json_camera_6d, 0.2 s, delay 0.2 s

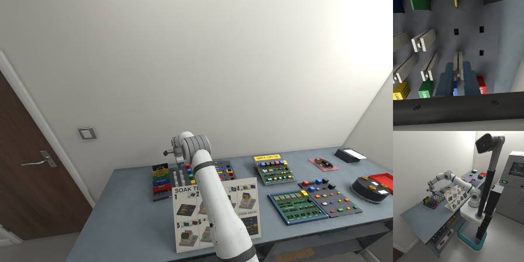R -122 265 959, 0 87 50, -28 -48 83, 13. Base. Camera 791, 0 -87 -49
{"arm": {"position": [-0.122, 0.265, 0.959], "rotation": [-0.959, 0.140, -0.247, -0.284, -0.475, 0.833], "gripper": 0.013}, "base": [0.000, 0.000, 0.000]}

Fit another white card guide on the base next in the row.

{"arm": {"position": [-0.097, 0.220, 0.930], "rotation": [-0.964, 0.129, -0.234, -0.267, -0.472, 0.840], "gripper": 0.000}, "base": [0.000, 0.000, 0.000]}
